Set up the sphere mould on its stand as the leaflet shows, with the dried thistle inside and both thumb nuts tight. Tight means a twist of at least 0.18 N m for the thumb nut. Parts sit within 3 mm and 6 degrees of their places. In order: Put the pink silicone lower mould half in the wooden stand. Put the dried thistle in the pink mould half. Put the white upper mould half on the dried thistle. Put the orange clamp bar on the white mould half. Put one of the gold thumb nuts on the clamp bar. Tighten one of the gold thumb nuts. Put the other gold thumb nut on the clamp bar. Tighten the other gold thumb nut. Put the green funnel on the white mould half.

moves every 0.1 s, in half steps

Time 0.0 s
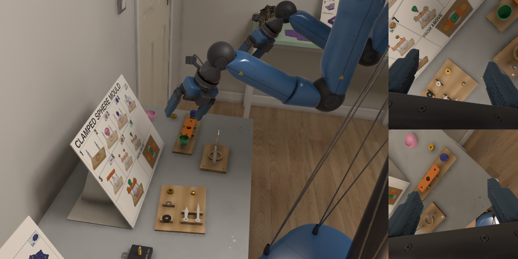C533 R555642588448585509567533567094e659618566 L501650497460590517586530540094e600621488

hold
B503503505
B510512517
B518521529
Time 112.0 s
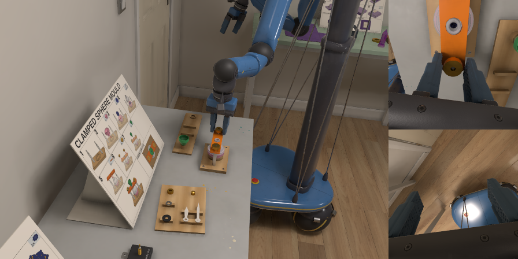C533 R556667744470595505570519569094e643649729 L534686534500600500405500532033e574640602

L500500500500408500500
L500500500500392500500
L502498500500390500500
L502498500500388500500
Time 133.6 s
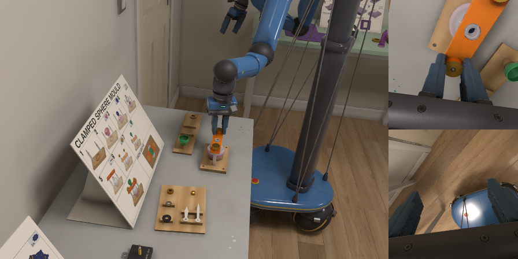C533 R556667744470595505570519569094e643649729 L534687534500600500400500494025e574640602

L500500500500520502504
hold
L500500500500502500500
hold
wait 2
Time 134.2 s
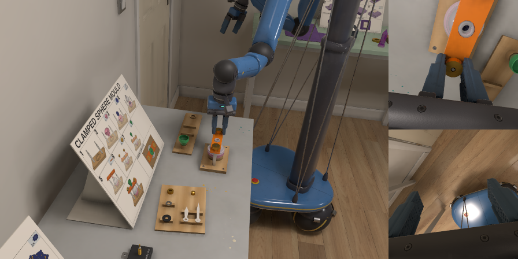C533 R556667744470595505570519569094e643649729 L534687534500600500400500503025e574640602

L500500500500534500500
L500500500500560500500
L500498500500544500500
L500498500500516500500
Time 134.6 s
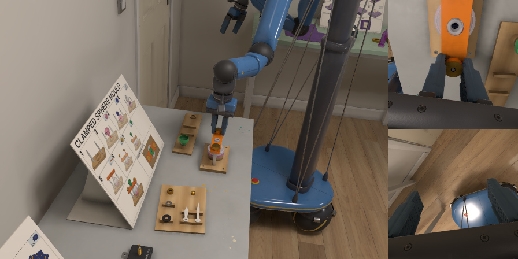C533 R556667744470595505570519569094e643649729 L534687534500600500405500531024e574640602

hold
L500498500500500500504
L500498500500500500510
L500498500500500500509
hold
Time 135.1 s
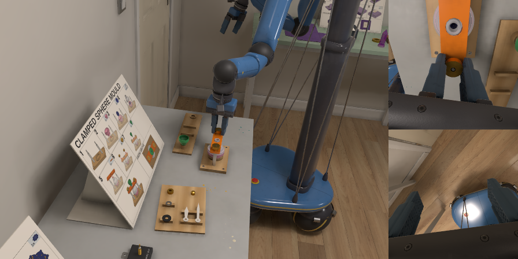C533 R556667744470595505570519569094e643649729 L534687534500600500405500532031e574640602

hold
L502500500500492500500
L500500500500454500500
L500500500500412500500
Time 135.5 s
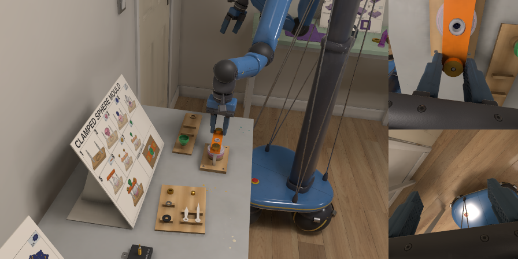C533 R556667744470595505570519569094e643649729 L534687534500600500402500518033e574640602

L500500500500394500500
L502500500500390500500
L500500500500390500500
L500500500500390500494
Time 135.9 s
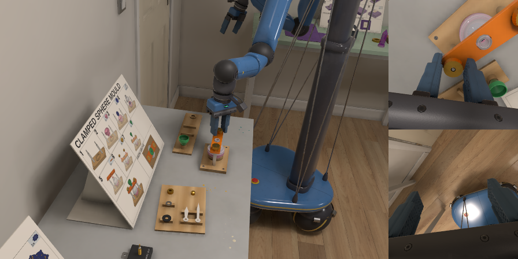C533 R556667744470595505570519569094e643649729 L534687534500600500420500440033e574640602

L500500500500398500500
L500500500500414500494
L500498500500450500500
L500498500500482500494
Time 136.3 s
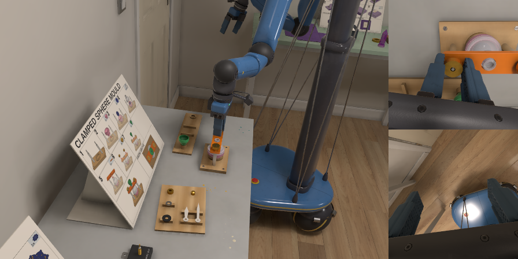C533 R556667744470595505570519569094e643649729 L534687534500600500468500405027e574640602

hold
L500500500500500500494
hold
L500500500500500500494
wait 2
L500500498500540500500
L500500498500572500500
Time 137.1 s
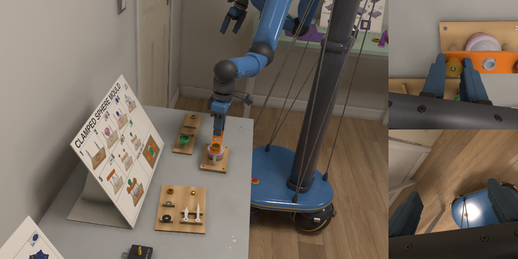C533 R556667744470595505570519569094e643649729 L534687534500600500466500406024e574640602

L500500500500552500500
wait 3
L500500500500502500510
hold
hold
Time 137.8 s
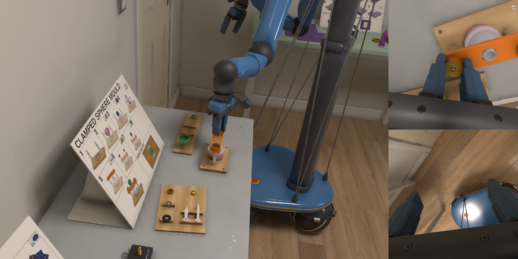C533 R556667744470595505570519569094e643649729 L534687534500600500440500420024e574640602

hold
hold
hold
hold
hold
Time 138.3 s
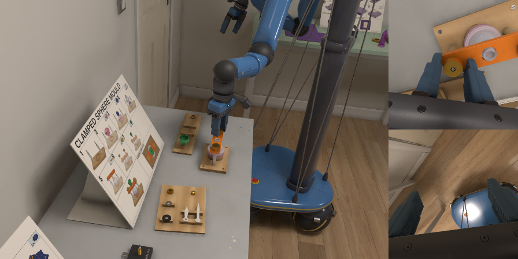C533 R556667744470595505570519569094e643649729 L534687534500600500439500421034e574640602

L500478500
L498460500498496500518
L482460500495472505500
L465470503492444510500
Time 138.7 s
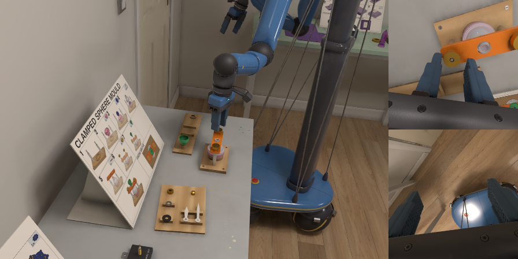C533 R556667744470595505570519569094e643649729 L532681534498600498447498415034e573639602

L456488505489428514500
L454502506490424516500
L452508504492422519500
L452510504493422523500
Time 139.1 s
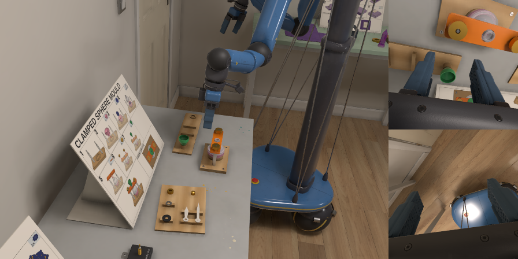C533 R556667744470595505570519569094e643649729 L522680534491599487501487401052e572641605

L452510504494422525500
L452510504496424526500
L452514504498424528500
L452520502499428531500
